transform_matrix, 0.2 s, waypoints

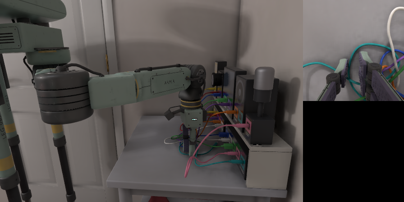R 699 -24 23, 1 0 -100, -19 98 0, 18. Base. Camera 659 -620 350, -14 96 -26, 99 13 -4
matrix: -0.982 -0.189 0.011 0.699 -0.189 0.982 0.003 -0.024 -0.012 0.001 -1.000 0.023; gripper: 0.018
base: 0.000 0.000 0.000

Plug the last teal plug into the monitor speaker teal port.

matrix: -0.982 -0.189 0.011 0.699 -0.189 0.982 0.003 -0.025 -0.011 0.000 -1.000 0.018
